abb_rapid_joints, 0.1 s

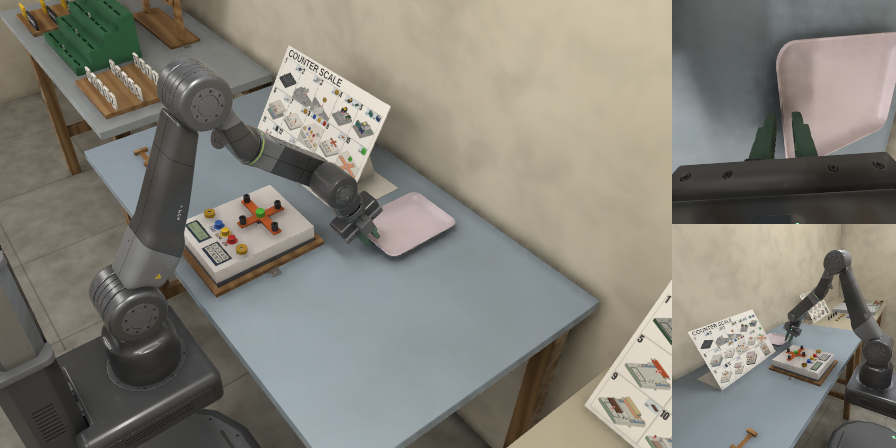R joints 0 35 95 0 23 -89, 613 -67 33, 45 0 -89, 89 -1 45, 17. Torso joints 382. Base. Camera -114 -931 1050, 44 61 -65, 80 -60 -1
MoveAbsJ [0.1,35.3,94.8,-0.3,22.8,-89.4], vmax, fine, tool0;
g_MoveTo 17.1;
Set_torso [382.4];
Set_base [0.0,0.0,0.0];

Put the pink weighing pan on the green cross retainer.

MoveAbsJ [0.1,36.5,94.5,-0.4,21.8,-89.3], vmax, fine, tool0;
Set_base [0.0,-0.1,0.0];
